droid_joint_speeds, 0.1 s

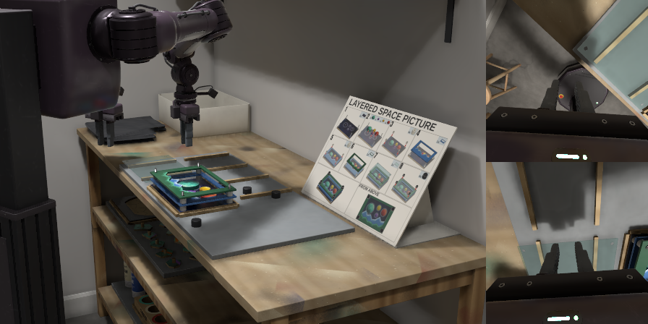R joints 94 -1 -115 65 -68 14 7, 534 22 97, 0 0 -100, -49 -87 0, 26. L joints 99 53 -119 119 -69 -6 -20, 389 223 96, 0 1 -100, 12 -99 -1, 26. Torso joints 786. Base. Camera -976 -1242 609, 79 55 -28, 57 -82 0

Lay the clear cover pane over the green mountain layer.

[0.00, 0.00, 0.00, 0.00, 0.00, 0.00, 0.00, 0.76, -0.04, -0.67, 0.06, 0.04, 0.07, -0.02, -0.37, 0.76, 0.000, 0.000, 0.000, 0.00]
